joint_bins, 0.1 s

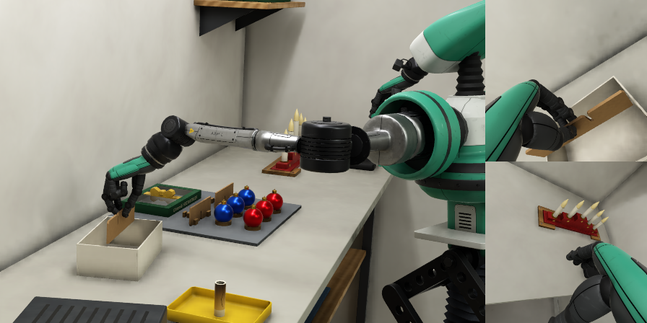R joints -3 124 25 124 95 -55 54, 470 -239 237, 0 0 -100, 100 0 0, 96, tips 15 -12 123, 21 106 124, 4 106 125, -13 107 122, -28 104 102. L joints 82 102 -77 87 67 -52 35, 421 708 119, 3 11 -99, -74 -66 -10, 0, tips 15 -40 125, 24 -54 126, 6 -54 125, -10 -43 56, -22 -42 51. Torso joints 235. Base. Camera -927 1533 609, 74 -64 -23, -65 -76 4

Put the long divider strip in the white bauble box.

128 128 128 128 128 128 128 255 128 128 128 128 128 128 128 128 128 128 128 128 128 128 128 127 128 127 128 128 130 129 0 128 128 128 128 128 128 128 128 128 128 128 128 128 128 128 128 128 128 128
